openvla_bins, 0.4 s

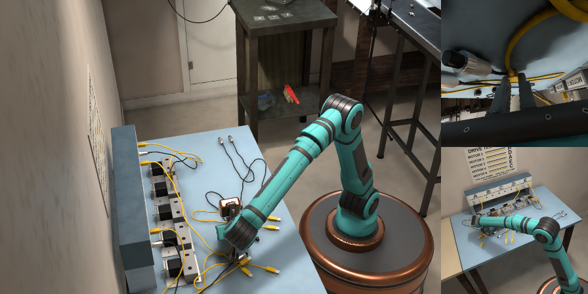R 30 281 1748, -13 9 99, -98 16 -15, 14. Base. Camera 1283, -4 -81 -59

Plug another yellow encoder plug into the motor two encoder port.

113 100 108 85 138 125 0 128 128 128
